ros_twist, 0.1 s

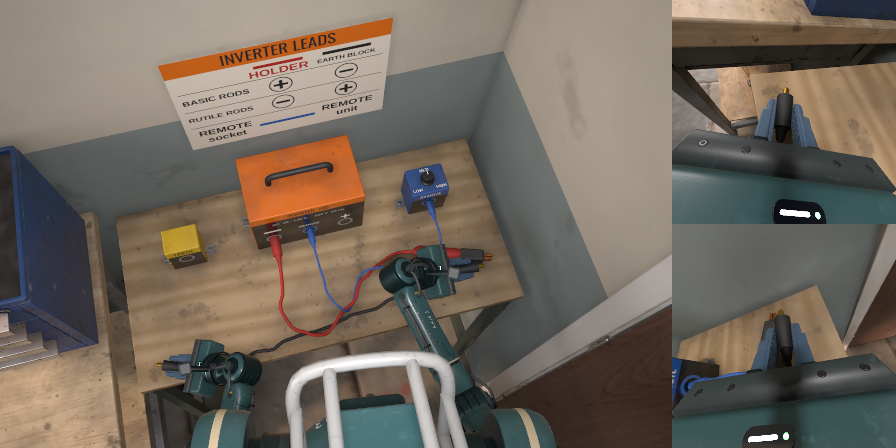R 487 -241 77, 25 -79 -56, -97 -19 -17, 21. L 280 405 29, 14 80 -58, 99 -16 0, 22. Base. Camera 31 51 1464, 38 0 -93, 0 -100 0

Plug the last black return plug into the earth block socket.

right_twist: {linear: {x: 0.016, y: 0.087, z: 0.120}, angular: {x: 0.02, y: 0.01, z: 0.63}}
right_gripper: {position: 0.000}
left_twist: {linear: {x: 0.027, y: -0.011, z: 0.155}, angular: {x: 0.00, y: 0.01, z: -0.18}}
left_gripper: {position: 0.001}
cmd_vel: {linear: {x: 0.000, y: 0.000}, angular: {z: 0.00}}
